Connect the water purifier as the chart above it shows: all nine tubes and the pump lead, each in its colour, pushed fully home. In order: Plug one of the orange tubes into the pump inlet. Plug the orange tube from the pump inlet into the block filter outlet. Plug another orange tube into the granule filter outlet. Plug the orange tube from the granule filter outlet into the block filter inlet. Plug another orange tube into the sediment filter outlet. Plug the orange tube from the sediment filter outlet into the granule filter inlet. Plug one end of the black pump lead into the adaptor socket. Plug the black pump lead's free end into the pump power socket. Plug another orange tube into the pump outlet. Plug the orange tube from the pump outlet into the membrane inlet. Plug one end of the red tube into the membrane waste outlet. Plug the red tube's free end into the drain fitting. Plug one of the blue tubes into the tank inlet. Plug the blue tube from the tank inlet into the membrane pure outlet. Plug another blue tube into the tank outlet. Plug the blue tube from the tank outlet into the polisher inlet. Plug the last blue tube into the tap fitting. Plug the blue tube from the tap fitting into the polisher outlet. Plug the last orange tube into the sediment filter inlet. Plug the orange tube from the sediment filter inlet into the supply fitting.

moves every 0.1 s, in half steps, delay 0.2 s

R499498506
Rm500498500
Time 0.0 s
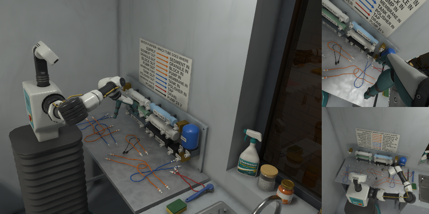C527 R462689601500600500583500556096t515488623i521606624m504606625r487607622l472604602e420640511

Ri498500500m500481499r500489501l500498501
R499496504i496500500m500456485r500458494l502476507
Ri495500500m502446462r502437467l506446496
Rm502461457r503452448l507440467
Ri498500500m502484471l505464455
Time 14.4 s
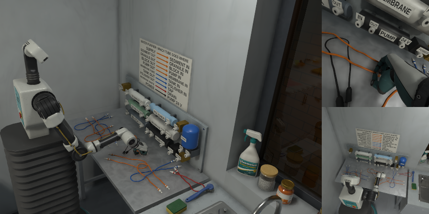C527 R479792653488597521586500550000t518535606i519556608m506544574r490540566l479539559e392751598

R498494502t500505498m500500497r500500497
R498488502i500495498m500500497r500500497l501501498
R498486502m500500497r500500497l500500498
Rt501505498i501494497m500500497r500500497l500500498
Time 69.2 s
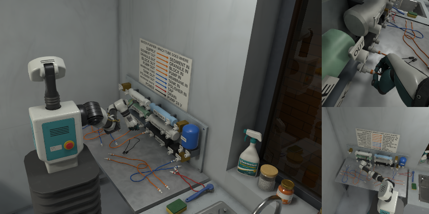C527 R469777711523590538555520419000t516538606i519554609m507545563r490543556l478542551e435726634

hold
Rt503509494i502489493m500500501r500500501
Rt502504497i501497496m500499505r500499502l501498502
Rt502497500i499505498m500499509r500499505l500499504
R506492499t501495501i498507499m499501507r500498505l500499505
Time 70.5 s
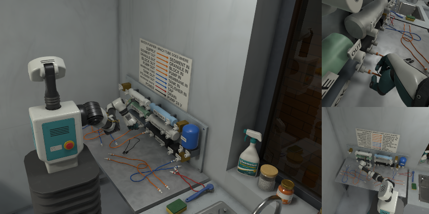C527 R464772709526589537560515421006t518531607i518562608m506543574r490541564l478540558e433731630

R412498483503470497500r500499501l500499501
R417504488498474500500
R428506492496480499500
R444504494496484499500
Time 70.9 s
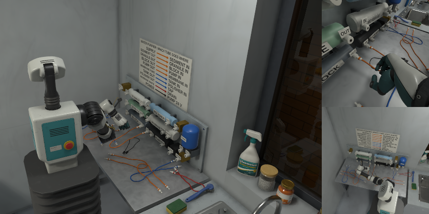C527 R443771704520588543577513438005t518532606i518562608m506543574r490540566l479539560e426739622

R462502496496490499500
R479500495496494499500
R491498496496496499500
R497498497
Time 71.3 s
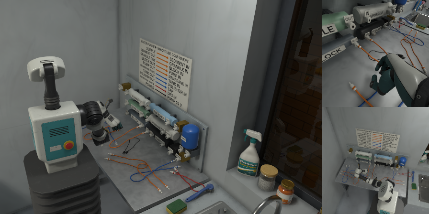C527 R435772704517589542582511444005t518532606i518562608m506543574r490540566l479539560e420740621

hold
hold
hold
B502501499
B506505494
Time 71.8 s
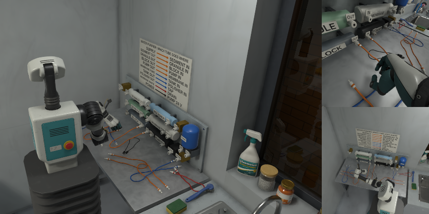C527 R434772704517590541583509445005t518532606i518562608m506543574r490540566l479539560e419740621

B513510487
B520516480
R492498500500500498500 B526521473
R494498501 B532525467
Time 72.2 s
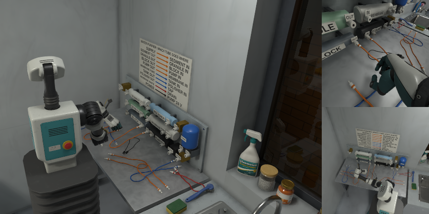C527 R434772704518590540581510442005t518532606i518562608m506543574r490540566l479539560e416740622

B538528462
B543531458
B546534454
B547535453
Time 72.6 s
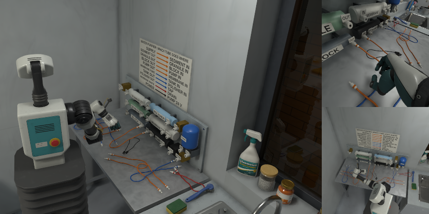C527 R433772705523589539575510434005t518532606i518562608m506543574r490540566l479539560e406740626

B549536452
B549536451
B549536451
B547534453
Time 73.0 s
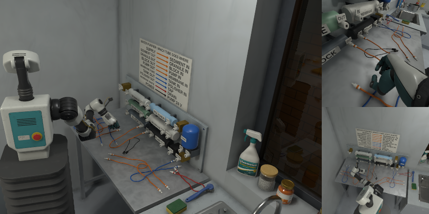C527 R432772708528589535564509424005t518532606i518562608m506543574r490540566l479539560e394740634

B544532456
B539529460
B535526465
B530523470
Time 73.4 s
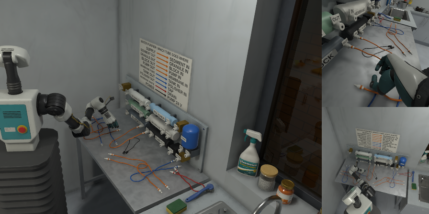C527 R432772711533590530553509416005t518532606i518562608m506543574r490540566l479539560e384740642

B523518476
B517514482
B511509489
hold
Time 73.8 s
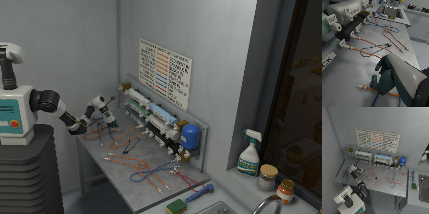C527 R432772712535590527546509411005t518532606i518562608m506543574r490540566l479539560e379740647

hold
hold
hold
hold
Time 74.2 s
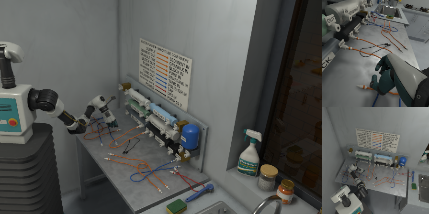C527 R433772712535590527544509411005t518532606i518562608m506543574r490540566l479539560e379740647

hold
hold
hold
hold
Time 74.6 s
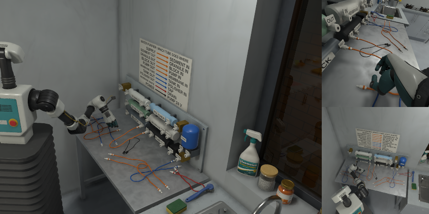C527 R432772712536589527545509411005t518532606i518562608m506543574r490540566l479539560e378740648

R476500507498492498500
R453506516495484495500
R449516518491482494500
R458522515489482495500
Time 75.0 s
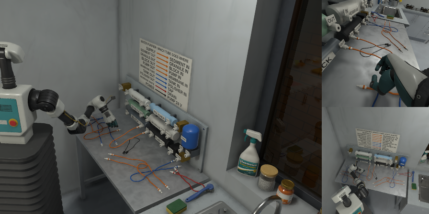C527 R429773713535589528548508413005t518532606i518562608m506543574r490540566l479539560e374741648

R474520509490488498500
R489512502494494499500
R497504497
R497500497
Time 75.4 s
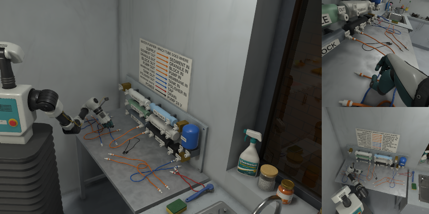C527 R422778716535590525557500418005t518532606i518562608m506543574r490540566l479539560e369741649

hold
hold
R509506506500502500500
R521518515
